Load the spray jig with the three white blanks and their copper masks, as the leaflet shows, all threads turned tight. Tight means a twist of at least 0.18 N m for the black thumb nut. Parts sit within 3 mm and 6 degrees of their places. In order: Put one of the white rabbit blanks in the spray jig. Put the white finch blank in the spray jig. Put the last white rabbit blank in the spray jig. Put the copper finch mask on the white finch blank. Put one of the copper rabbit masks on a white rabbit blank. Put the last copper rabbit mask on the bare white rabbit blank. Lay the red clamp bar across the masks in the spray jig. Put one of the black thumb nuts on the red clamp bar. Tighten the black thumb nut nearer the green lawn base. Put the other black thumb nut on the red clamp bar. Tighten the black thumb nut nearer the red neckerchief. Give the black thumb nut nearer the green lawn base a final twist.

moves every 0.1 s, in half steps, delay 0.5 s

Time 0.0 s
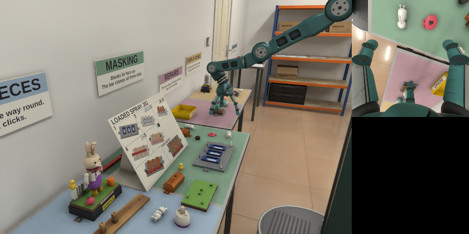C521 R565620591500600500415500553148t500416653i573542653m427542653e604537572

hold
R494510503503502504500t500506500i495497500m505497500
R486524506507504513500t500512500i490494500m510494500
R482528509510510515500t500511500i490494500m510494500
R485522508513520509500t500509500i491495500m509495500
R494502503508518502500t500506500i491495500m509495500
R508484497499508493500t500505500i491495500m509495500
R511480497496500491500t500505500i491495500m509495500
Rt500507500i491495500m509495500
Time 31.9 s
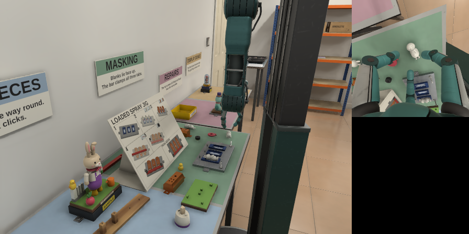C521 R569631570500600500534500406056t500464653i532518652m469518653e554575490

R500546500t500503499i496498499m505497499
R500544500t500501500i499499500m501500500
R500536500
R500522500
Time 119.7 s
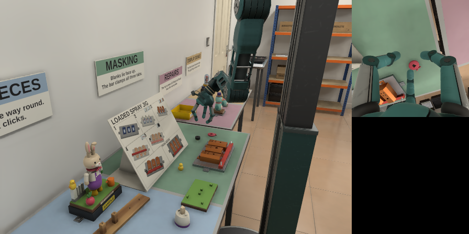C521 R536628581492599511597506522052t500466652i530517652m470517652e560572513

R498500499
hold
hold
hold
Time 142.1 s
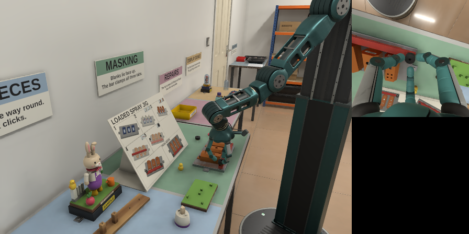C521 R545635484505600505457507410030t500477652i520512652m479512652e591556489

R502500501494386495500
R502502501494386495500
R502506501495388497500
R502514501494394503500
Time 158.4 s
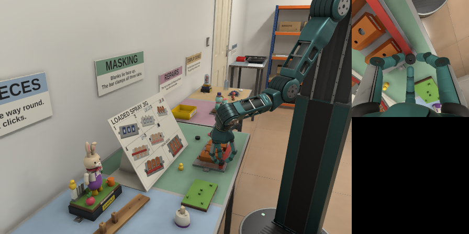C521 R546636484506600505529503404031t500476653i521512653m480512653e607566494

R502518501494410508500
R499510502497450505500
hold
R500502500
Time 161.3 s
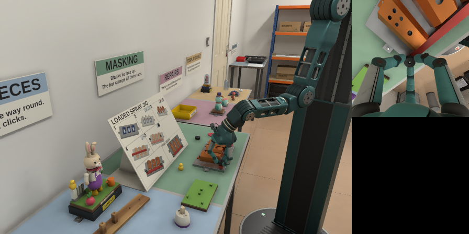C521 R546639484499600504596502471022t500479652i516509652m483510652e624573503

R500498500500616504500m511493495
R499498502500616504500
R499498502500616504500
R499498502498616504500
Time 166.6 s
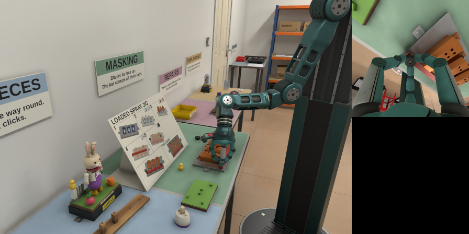C521 R546639484499600504527496596022t500481652i517510652m484510652e617571507

hold
Rt500506498i491495496m508495496
R500500500500500500500
Rt500505498i493496497m506496497
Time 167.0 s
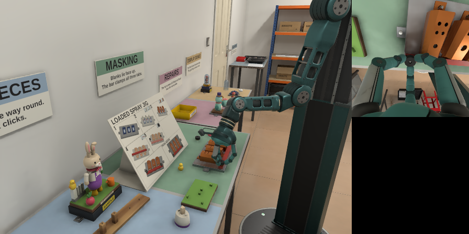C521 R546638484500600504582498557022t500480652i517510652m484509652e625573506

R500498500t500502499i498499499m502499499
Rt500499500i501500500m499500500
Rt500499500
Rt500498500i501501500m499501500
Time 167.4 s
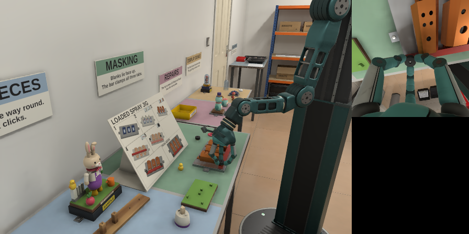C521 R546638484499600504590499543023t500480652i517510653m483510652e626573506

Rt500498500i502501500m498501500
Rt500497500i503502500m498501500
Rt500499500
Ri503502500
hold
Ri503502500
hold
R499496502
R499478502i503502501
R500458504503496499500
R500456518513472498500t500499500m499501500
R496464534523446494500i499500500
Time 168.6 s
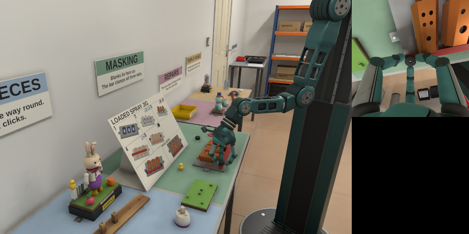C521 R546638484499600504590499543029t500477652i520511651m480511652e626573506

R488474544528428494500
R482480547530418495500t500499500m499501500
R478484547529412497500
R477488544526412498500
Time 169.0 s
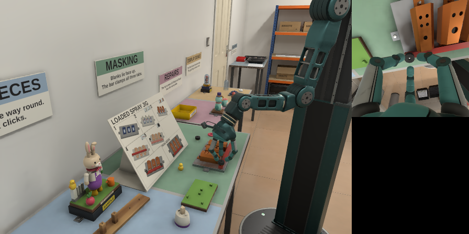C521 R546631486499600508587497550032t500476652i522513652m480512652e626573506

R478490545524412497500
R481494549522412496500
R481496549521410495500
R484498552522410493500
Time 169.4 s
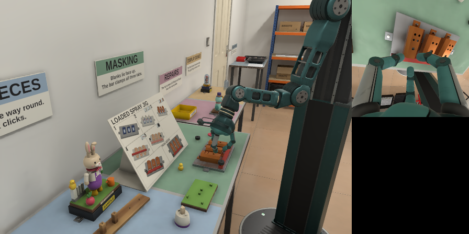C521 R542627496492596527546480587033t500475652i522512652m479512652e620572507

R485498553522412493500
R487500554519414494500
R487500554519416494500
R484500552520416497500
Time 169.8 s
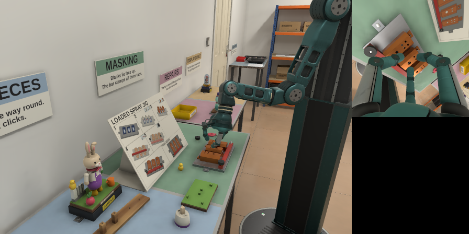C521 R538625506474591531484464592033t500475652i522512652m478512652e616571509

R484500548522418498500
R486500547520418497500
R487498545521418495500
R488498544522418493500
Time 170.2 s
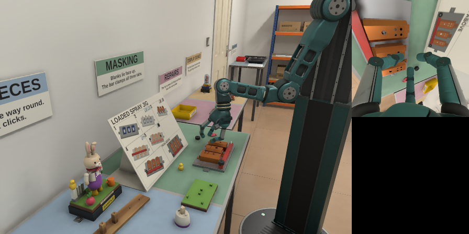C521 R535625518460589523433454559033t500475652i522512652m478512652e612570512

R491502543523416492500
R493502544523414490500
R495504545523412487500
R496504543524412485500
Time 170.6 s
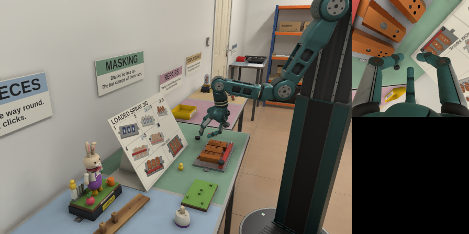C521 R531625528452587509413452503033t500475652i522512652m478512652e609568515

R495504545524412485500
R494506542524412485500
R492508541524412485500
R490508540524414485500
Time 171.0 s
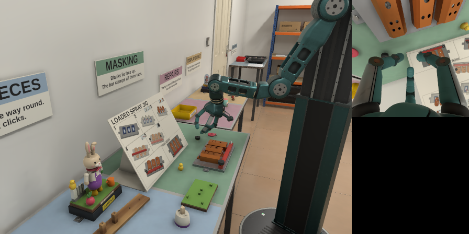C521 R530625537458590494427462443033t500475652i522512652m478512652e606567517

R491512538522412484500
R494514537522414484500
R494514533521420486500
R497514528518428487500
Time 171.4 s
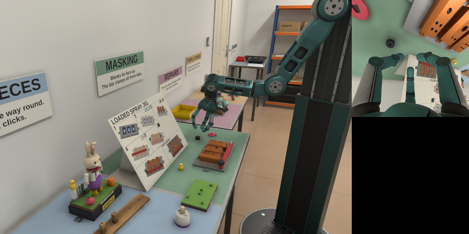C521 R529627547475596488475481405033t500475652i522512652m478512652e603565520

R498514521515442490500
R499510515511460492500
R500506509506480497500
hold
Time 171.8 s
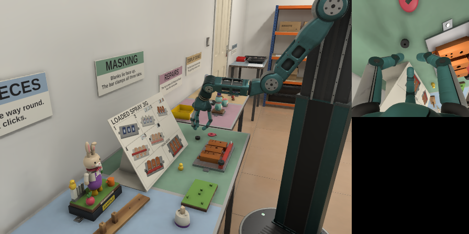C521 R528630555493599493535496406033t500475652i522512652m478512652e601564523

hold
hold
hold
hold
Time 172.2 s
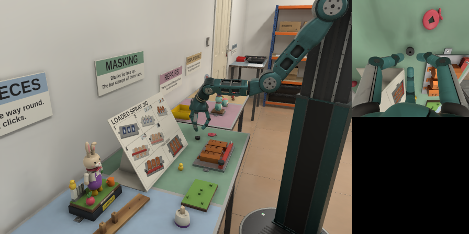C521 R527632558500600500562500421033t500475652i522512652m478512652e600563524

R499498497
hold
R499500497500498500500
R500500500
R500500500
hold
R500510500t500495500i504502500m496502500
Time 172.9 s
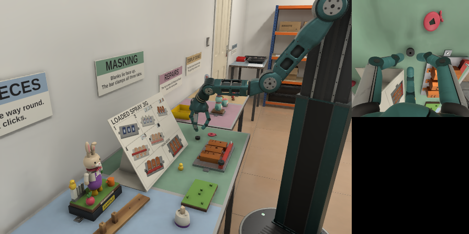C521 R527632558500600500562500421033t500475652i522512652m478512652e600563524

R498526499
R498540499
R497546501t500499500
R500546500
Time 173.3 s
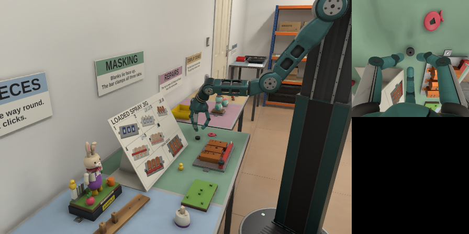C521 R527632558500600500563500422033t500475652i522512652m478512652e600563524

R500540500
R501530498
hold
hold
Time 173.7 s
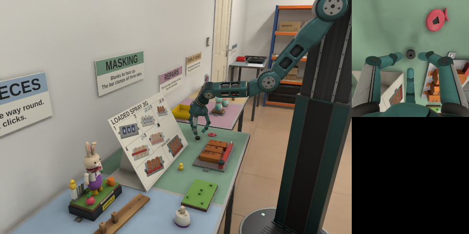C521 R527639558500600500562500422042t500470652i525515652m475515652e598561525

hold
hold
Rt500505500i496498500m505497500
Rt500511500i491495500m510494500
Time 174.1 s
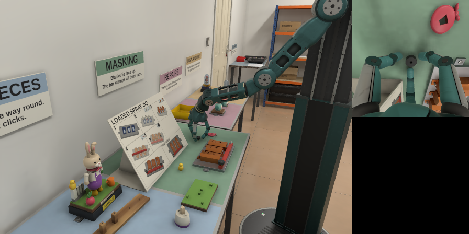C521 R527646558500600500563500422042t500470652i525515652m475515652e594559526

Rt500512500i490494500m510494500
Rt500512500i490494500m510494500
Rt500502499i497499499m503498499
Rt500503497i494496496m507496496
Rt500507495i490494493m511494493
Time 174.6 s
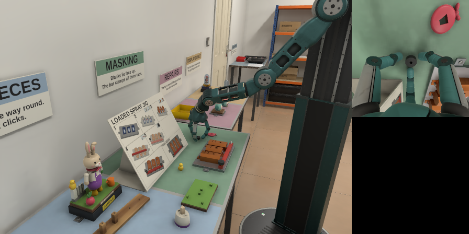C521 R527646558500600500563500422033t500475652i522513652m479512653e595559525

hold
hold
Ri491495496
hold
